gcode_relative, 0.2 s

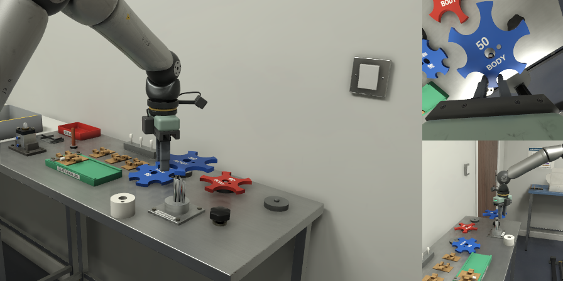R 548 15 130, 0 0 -100, -51 -86 0, 22. Base. Camera -113 -629 465, 76 58 -29, 62 -79 4

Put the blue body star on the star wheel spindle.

G91 G1 X-14.7 Y8.6 Z-7.9 A0.2 B0.3 C0.6 S12.1
